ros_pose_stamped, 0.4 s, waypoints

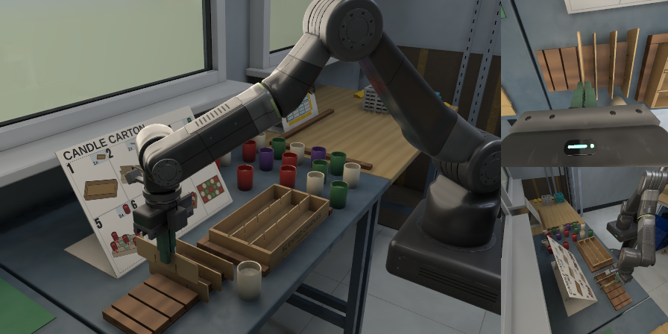R 491 476 108, 0 0 -100, 1 -100 0, 2. Base. Camera -53 966 625, 53 -74 -41, -81 -58 1
pose: {position: {x: 0.4908, y: 0.4760, z: 0.1083}, orientation: {x: -1.000, y: -0.003, z: -0.002, w: 0.000}}
gripper: {position: 0.0021}
base: {forward: 0.0000, left: 0.0000, turn_left: 0.000}

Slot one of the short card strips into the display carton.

pose: {position: {x: 0.4678, y: 0.3144, z: 0.1187}, orientation: {x: -1.000, y: -0.007, z: -0.001, w: 0.001}}
gripper: {position: 0.0000}
base: {forward: -0.0001, left: -0.0002, turn_left: 0.000}
